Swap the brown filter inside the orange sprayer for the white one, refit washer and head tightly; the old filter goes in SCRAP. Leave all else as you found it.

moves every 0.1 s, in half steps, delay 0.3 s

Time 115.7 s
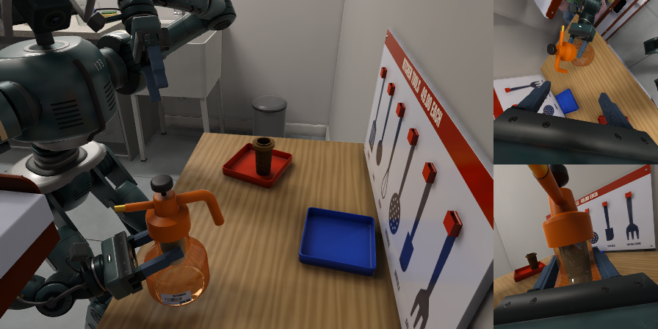C533 R468620371590478538538499408063e346611346 L458567415524582447464558573091e481545506

R492502496
R481500492500500500507
R463498486
R447496478500500500508
R437494471
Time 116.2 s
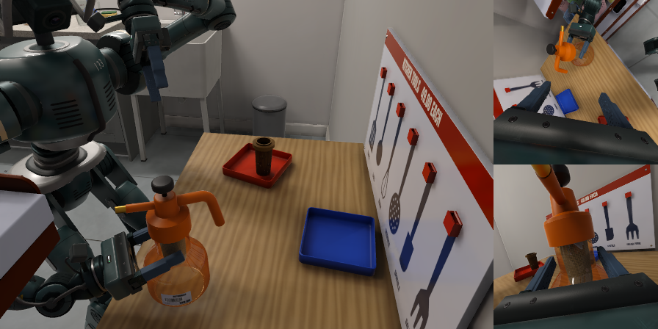C533 R467620370590478538538499408078e346611346 L458567415524582447464558573091e481545506

R431490470
R429486471
R432482472
R450484478
R468490485
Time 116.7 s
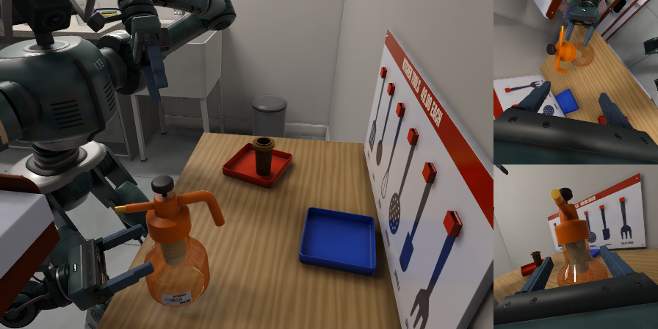C533 R455619365590479537538500408089e334602346 L458567415524582447464558573091e481545506

R484496492
R494498499
hold
hold
hold
